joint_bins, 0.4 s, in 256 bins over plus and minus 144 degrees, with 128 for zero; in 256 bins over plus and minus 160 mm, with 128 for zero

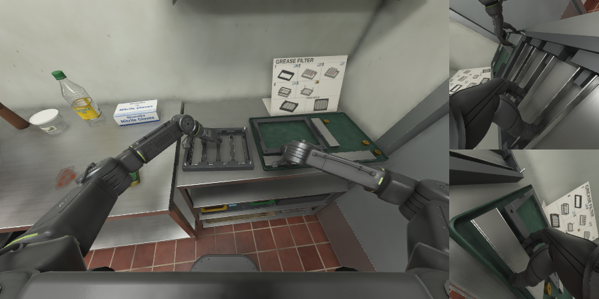R joints 53 56 -76 110 23 -73 53, 525 -280 25, 2 -34 -94, 100 6 0, 48, tips 12 7 104, 20 67 105, 5 68 105, -8 34 56, -18 33 50. L joints 56 24 -62 68 80 -55 -66, 615 65 22, 31 1 -95, -3 100 0, 53, tips 12 -6 105, 20 -72 105, 5 -71 105, -9 -36 47, -18 -35 43. Torso joints 787. Base. Head 0 50. Camera 131 -1 572, 63 0 -77, 0 -100 0

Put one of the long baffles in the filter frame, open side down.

128 128 128 128 128 128 128 94 129 147 124 127 119 127 128 119 126 128 128 125 129 129 125 128 128 128 128 128 128 128 189 128 130 128 128 128 128 128 127 128 128 128 128 128 128 128 128 128 128 128 128 128
